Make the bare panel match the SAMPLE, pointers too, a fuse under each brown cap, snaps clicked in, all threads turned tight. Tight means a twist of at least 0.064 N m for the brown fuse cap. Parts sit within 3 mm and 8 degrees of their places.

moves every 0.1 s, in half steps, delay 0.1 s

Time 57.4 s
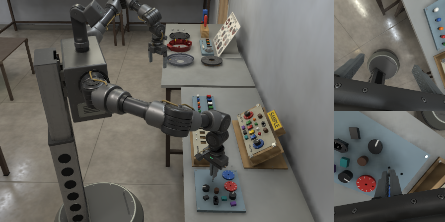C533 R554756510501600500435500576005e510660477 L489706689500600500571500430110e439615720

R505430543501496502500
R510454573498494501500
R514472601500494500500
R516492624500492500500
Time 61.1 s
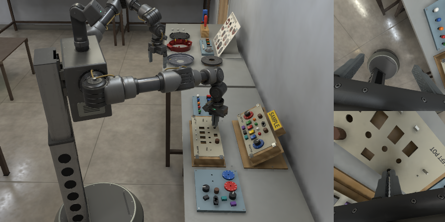C533 R566755600500600500421500561005e519666564 L488706689500600500571500430110e439614720

hold
hold
hold
R500500500500500500507
hold
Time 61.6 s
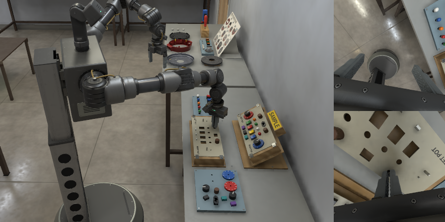C533 R566756600500600500421500561005e519667565 L488706689500600500571500430110e439614720

hold
hold
R500498500
R500488500
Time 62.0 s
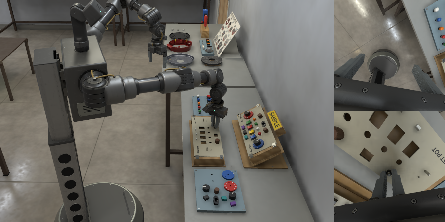C533 R566756600500600500421500561012e519667565 L488706689500600500571500430110e439614720

R499476498
R498468490500494500500
R498470477500486500500
R496478455500470500500
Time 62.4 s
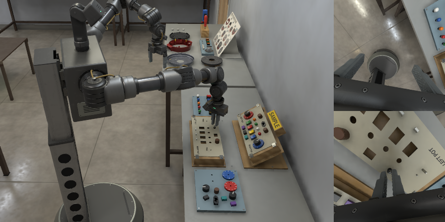C533 R566751599500600500419500559012e519664563 L488706689500600500571500430110e439614720

R493492428500454500518e525460407
R490498399500436500500
R488500376500422500500
R487500360500412500500
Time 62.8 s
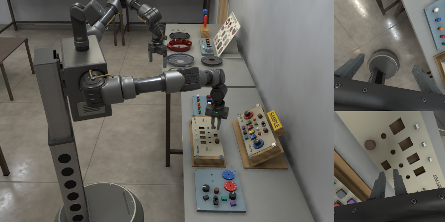C533 R565750584500600500404500528025e524656546 L489706689500600500571500430110e439614720

R485500354501406502500e500472357
R485500354501404502500e492486362
R485500354500402500500e483500361
R487500356500404500500e476504370
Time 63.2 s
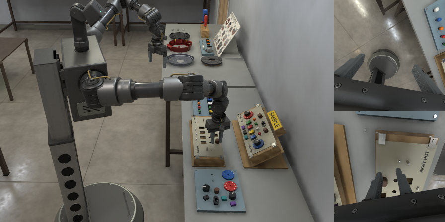C533 R562750555500600501406500465030e525651518 L488706689500600500571500430110e439614720

R487500356498404501500e468504380
R486500354498404501500e462506386
R485500354498404501500e455506391
R485500356500406500500e452510398
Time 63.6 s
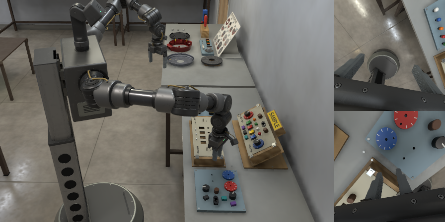C533 R559750526500600500448500415030e518652493 L489705689500600500571500430110e439614720

R485502363500408500500e449506408
R490504380499420498500e457508429
R491514401497432499500e465516445
R494528432498452501500
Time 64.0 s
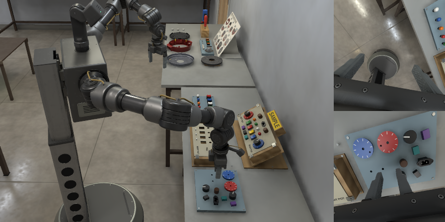C533 R556750501500600501503501400030e509653475 L488705689500600500571500430110e439614720

R497540456500470500500
R499538481500486500500
R499528492
R500514500
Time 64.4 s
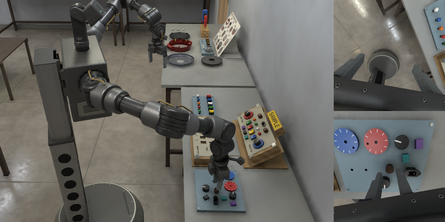C533 R556757493500600500522500402030e506658471 L489706689500600500571500430110e439614720

hold
hold
hold
R500506500
R500512500
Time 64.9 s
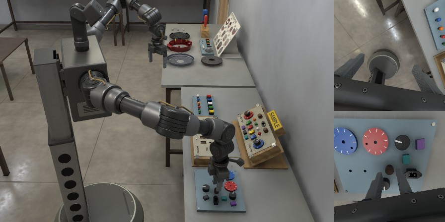C533 R556758493500600500522500402030e507659471 L488705689500600500571500430110e439614720

R498522501
R498528501
R498526501
R500518500
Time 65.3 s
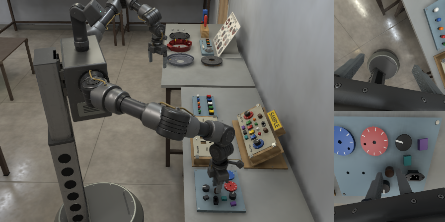C533 R555762493500600500522500402030e507661472 L488705689500600500571500430110e439614720

hold
hold
hold
R500500500500500500485
hold
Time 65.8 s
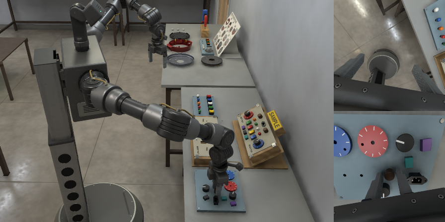C533 R556765493500600500522500402030e507662473 L488705689500600500571500430110e439614720

R500500500
hold
hold
R500500500500500500494
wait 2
R500488500
R498474501
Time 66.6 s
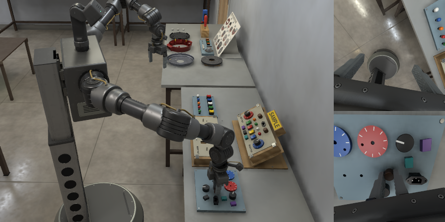C533 R556765493500600500522500402019e508662473 L488705689500600500571500430110e439614720

R500450504500496500500e490488485
R500434511500492500500e491476486
R503432531500480500500e501468504
R506442556500464500500e511466519
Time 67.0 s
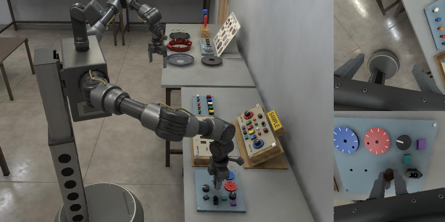C533 R556756493500600500524500403019e506659470 L489705689500600500571500430110e439614720

R509464586498444501500
R511480609498428501500
R514492629500416500500
R513498638500408500500
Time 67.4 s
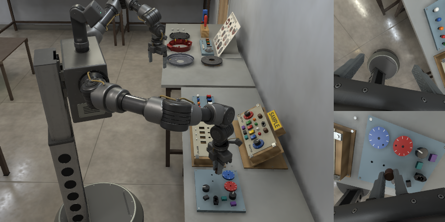C533 R557748509500600500556500417019e511654478 L488705689500600500571500430110e439615720

R512500643500406500500
R513500644500406500500
R513500644500404500500
R515498644500404500500e529484626
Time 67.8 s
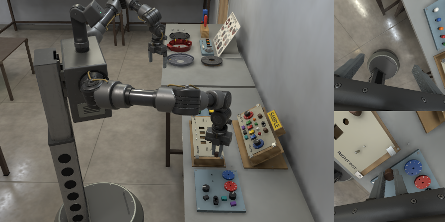C533 R560748536500600500594500466019e520652498 L488705689500600500571500430110e439615720

R513498644502404499500e522486635
R515498644502406499500
R512502643500404500500
R513500640499406498500
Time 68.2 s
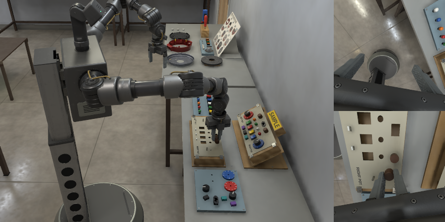C533 R563748565500600500595500531019e525649525 L489706689500600500571500430110e439614720

R512500630499412498500
R511498615500424500500
R510500590500440500500
R506504564502458499500
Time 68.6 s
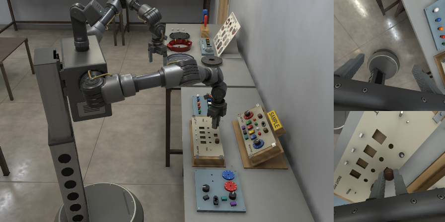C533 R565748591500600500561501579019e522651553 L488706689500600500571500430110e439614720

R504512535502476499500
R501516515502488499500
R501512502
hold
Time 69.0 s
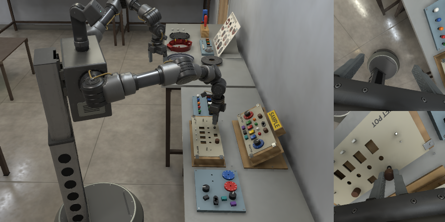C533 R566750600500600500543500590019e519655563 L488706689500600500571500430110e439614720

hold
hold
R500502500
R500504500
R499508498
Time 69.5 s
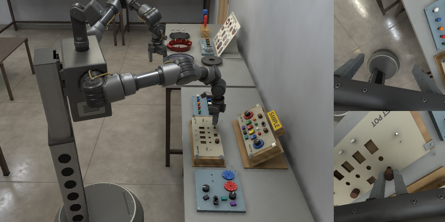C533 R567750600500600500543500590019e519655563 L488706689500600500571500430110e439614720

R499508498
R499510498
R500508500
R500508500
